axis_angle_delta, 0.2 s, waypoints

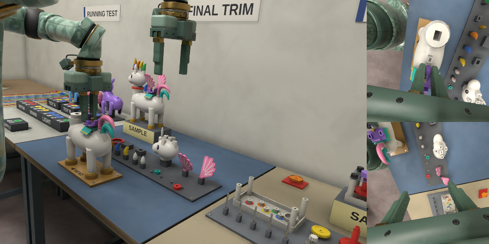R 481 -193 301, 0 0 -100, 100 -7 0, 76. L 369 -11 156, 0 0 -100, 100 -7 0, 12. Base. Camera -50 -652 355, 77 59 -25, 62 -78 8

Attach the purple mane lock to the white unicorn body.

right position: 0.0 0.0 0.1
left position: 0.0 -0.1 0.4; rotation: 0.52 0.40 0.76 0.3; gripper: 0.0
base: 0.0 0.0 0.1
